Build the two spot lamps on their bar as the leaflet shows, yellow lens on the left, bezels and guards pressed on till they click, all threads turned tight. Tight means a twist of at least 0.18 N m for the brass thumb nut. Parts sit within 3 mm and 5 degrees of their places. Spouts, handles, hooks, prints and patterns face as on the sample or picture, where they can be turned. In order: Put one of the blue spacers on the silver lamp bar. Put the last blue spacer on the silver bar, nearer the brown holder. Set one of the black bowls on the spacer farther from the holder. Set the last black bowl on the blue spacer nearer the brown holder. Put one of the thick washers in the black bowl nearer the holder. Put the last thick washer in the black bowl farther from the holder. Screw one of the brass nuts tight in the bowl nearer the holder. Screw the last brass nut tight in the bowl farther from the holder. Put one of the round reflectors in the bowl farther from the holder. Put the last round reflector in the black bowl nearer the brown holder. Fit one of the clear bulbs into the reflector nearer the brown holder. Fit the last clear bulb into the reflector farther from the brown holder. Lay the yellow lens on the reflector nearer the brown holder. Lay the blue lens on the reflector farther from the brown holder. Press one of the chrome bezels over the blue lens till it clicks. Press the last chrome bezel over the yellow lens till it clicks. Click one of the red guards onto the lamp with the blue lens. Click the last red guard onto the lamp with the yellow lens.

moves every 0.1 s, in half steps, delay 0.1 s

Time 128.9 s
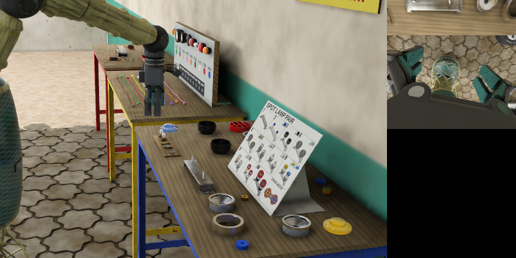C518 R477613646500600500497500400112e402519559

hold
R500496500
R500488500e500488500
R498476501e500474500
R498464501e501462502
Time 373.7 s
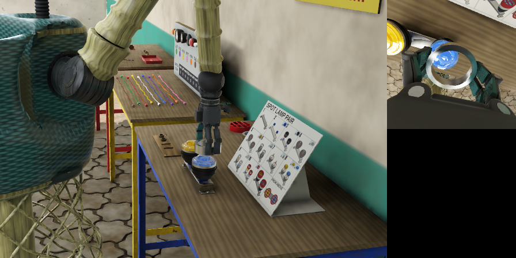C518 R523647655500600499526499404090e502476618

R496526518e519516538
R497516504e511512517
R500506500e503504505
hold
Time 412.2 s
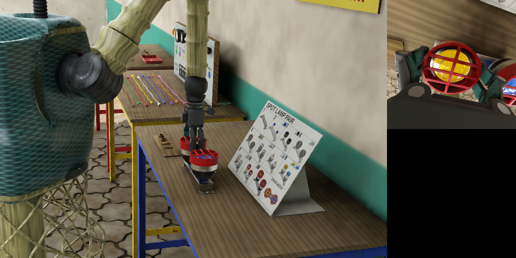C518 R511660696500600500523500403098e502485676

hold
R500500500500500500500
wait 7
R500500500500500500514
hold
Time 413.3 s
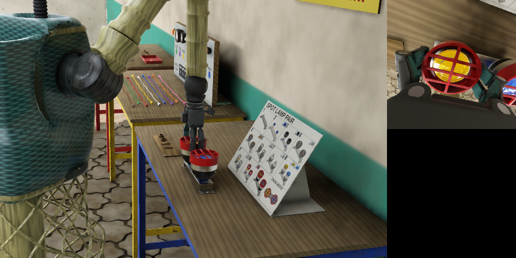C518 R511660696500600500523500403098e502485677

hold
hold
R498496501
R498482501
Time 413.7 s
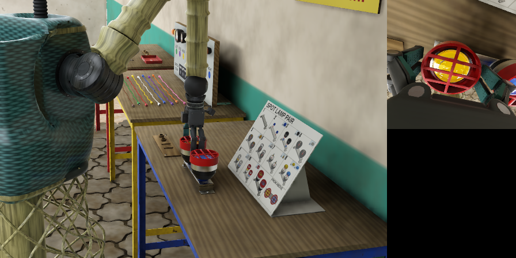C518 R511660696500600500523500403112e502485676

R500464500
R500444500
R497432504
R496428509
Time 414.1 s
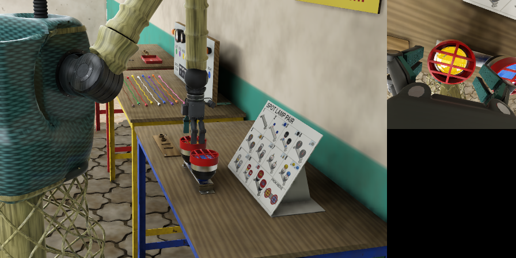C518 R511653696500600500523500403112e499479668

R497430515
R496438518
R495448516e480478452
R496464514e488486466
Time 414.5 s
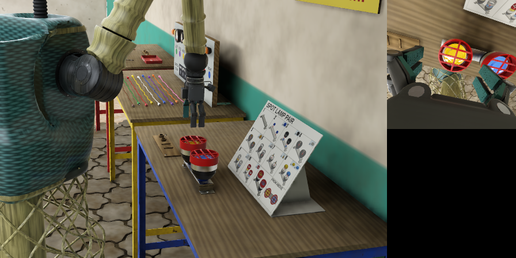C518 R510637699500600500522500403112e493471653

R499476510e493492479
Re497496490
Re501498497
R498500501499500498500e502500499
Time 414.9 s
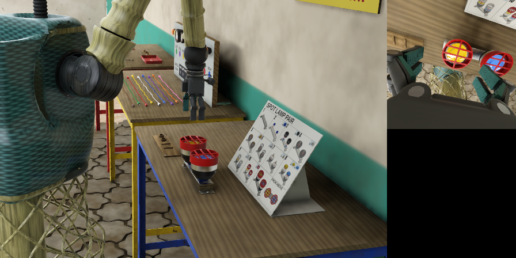C518 R510633701499600500522500403112e490468648

hold
hold
hold
hold
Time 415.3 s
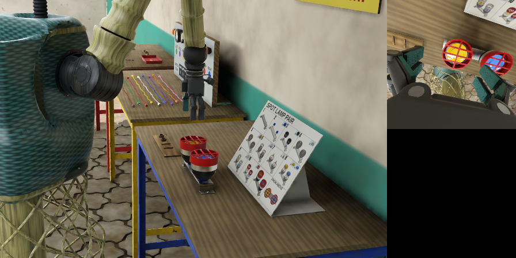C518 R510632701500600500522500403112e491468648

hold
hold
hold
hold
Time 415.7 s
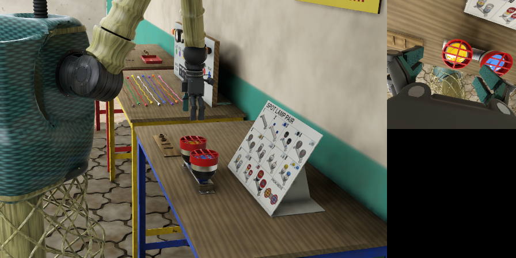C518 R510632701500600500522500403112e491468648

hold
hold
hold
hold
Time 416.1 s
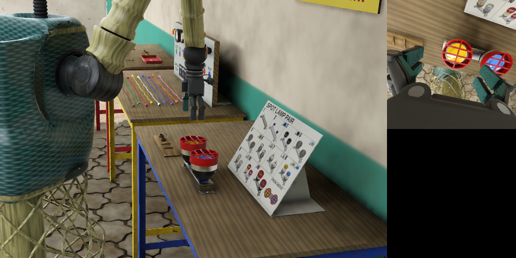C518 R510632701500600500522500403112e491468648

done
